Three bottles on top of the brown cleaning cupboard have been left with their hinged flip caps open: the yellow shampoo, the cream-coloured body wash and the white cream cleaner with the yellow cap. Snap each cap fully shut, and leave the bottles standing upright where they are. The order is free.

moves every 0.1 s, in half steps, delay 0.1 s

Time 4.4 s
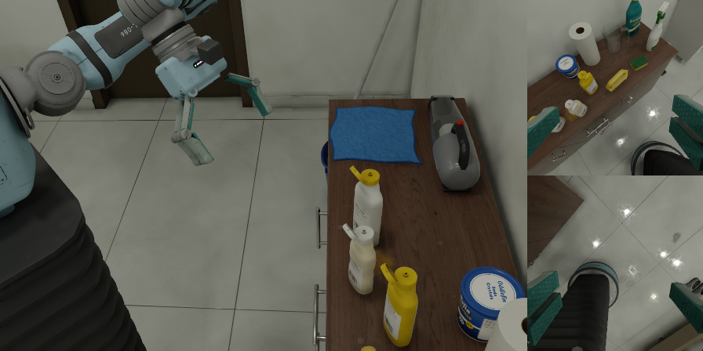C543 R409677264500600500424500435120e372638307 L482629402548580463432506427120e460605479

hold
L508508497500496500500
L525522493498490498500
L540538488496482498500e540566466
L552552486495476495500e543582461
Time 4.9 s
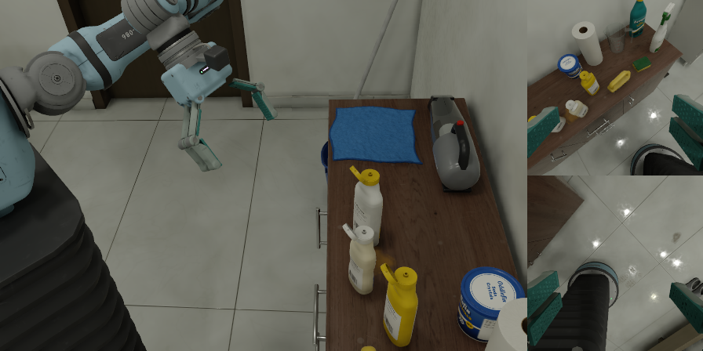C543 R409677264500600500424500435120e372638307 L485632401550579465436506423120e462606478

L556560486495474493500e528570467
L554562488493474491500e523582462
L547560491493474491500e517592460
L541560493493474493500
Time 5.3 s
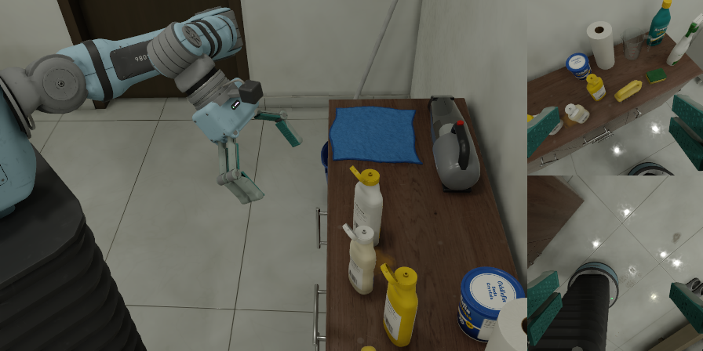C543 R409677264500600500424500435120e372638307 L497644397558576470451504413120e469623470

L541560493491474493500
L543562495491474493500
L543562497491474491500
L543562497493474491500
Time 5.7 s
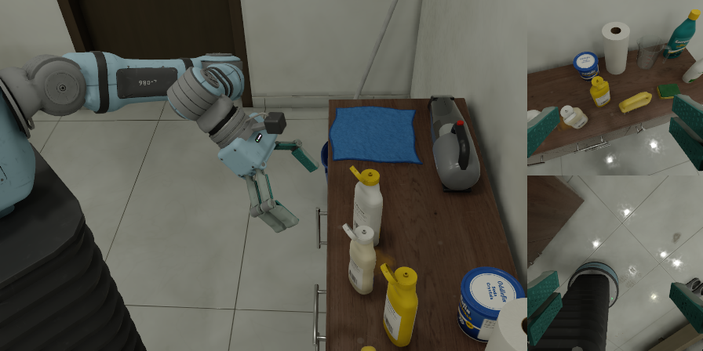C543 R409677264500600500424500435120e372638307 L506657396566572477467500406120e469642463

L541562497493474491500
L541566495491474491500
L541568495491472489500
L541566495493472487500
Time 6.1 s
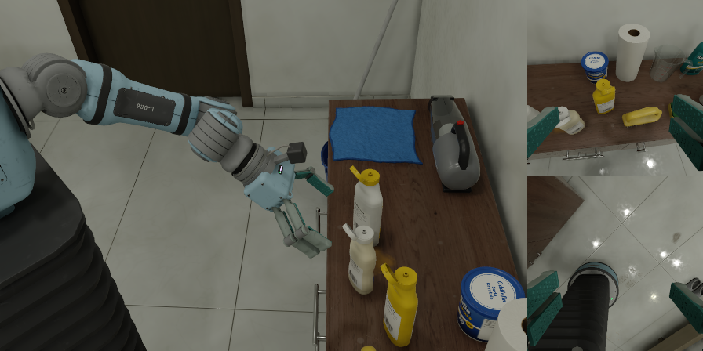C543 R409677264500600500424500435120e372638307 L515671395573567485485495401120e463661454

L537564492493474487500
L535568490494474485500
L527560489496476485500
L517544490499482488500
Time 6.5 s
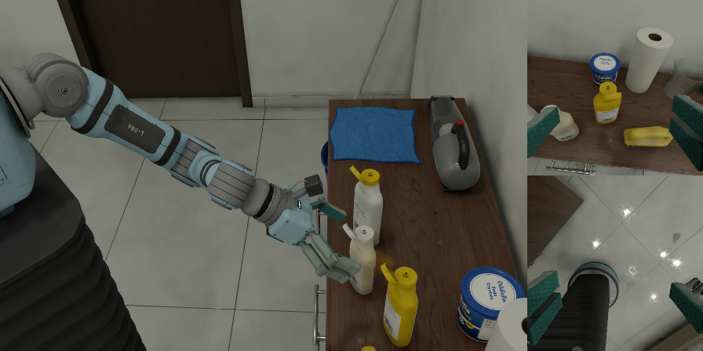C543 R409677264500600500424500435120e372638307 L524684393579561497503491400120e453675442

L507526493499488492500
hold
L500502500
hold
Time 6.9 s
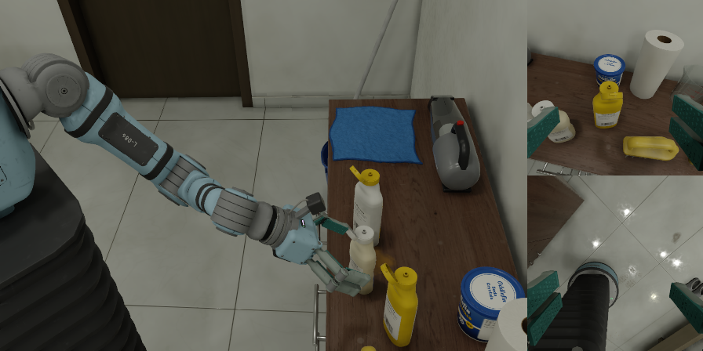C543 R409677264500600500424500435120e372638307 L525689392582558503510490401120e447680435

L500500502500500500460
L500502500500500500460
L500508498500500500460
L502518498500498500460
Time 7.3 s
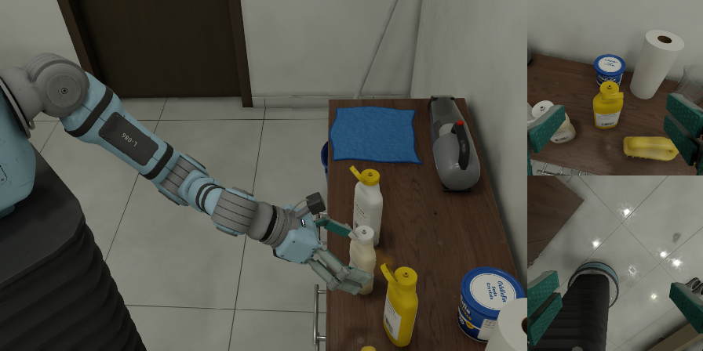C543 R409677264500600500424500435120e372638307 L525690392582558503510490401103e447681435

L502528498500498500460
L504540496500498500460
L506550497500500500460
L510554497500500500460
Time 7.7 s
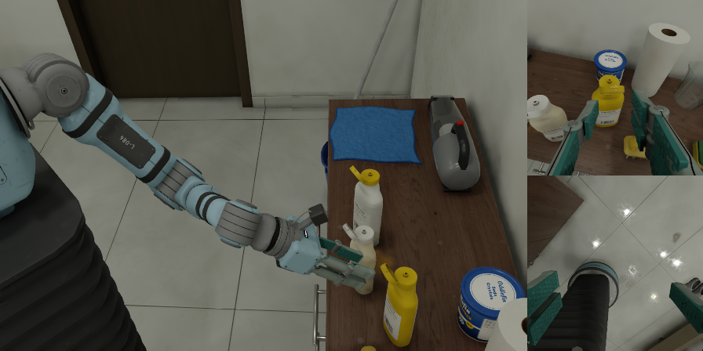C543 R409677264500600500424500435120e372638307 L527696391582558504512490401029e445682434

L514552500
L516544502500498500500
L516534504
L517516506
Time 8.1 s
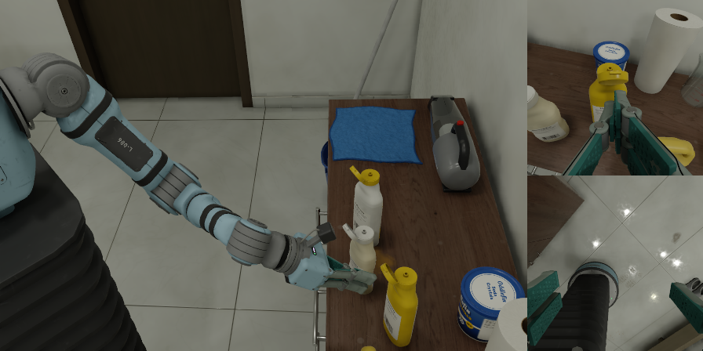C543 R409677264500600500424500435120e372638307 L530706391582558505513490401000e443683432

L519496506
L515482506
L514478504
L516480504
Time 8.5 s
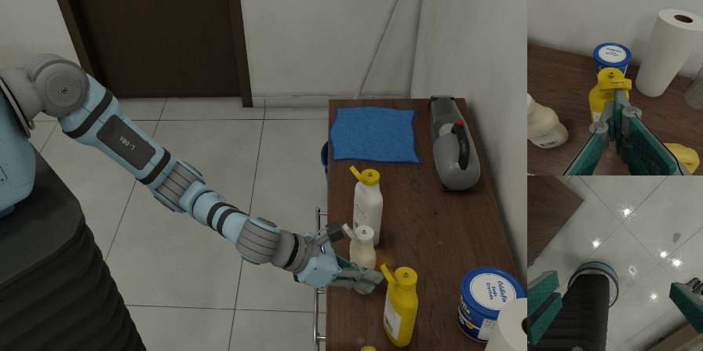C543 R409677264500600500424500435120e372638307 L533706392582558505513490401000e445682432

L517484506
L521490507
L527496509
L527490507
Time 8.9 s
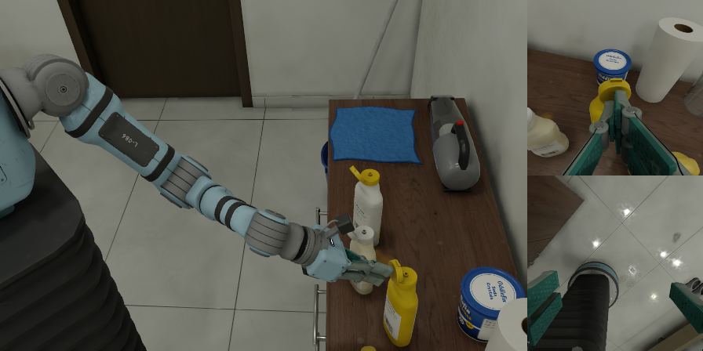C543 R409677264500600500424500435120e372638307 L538703393582558505513490401000e449680433

L525476507
L523464507
L525462507
L525474507
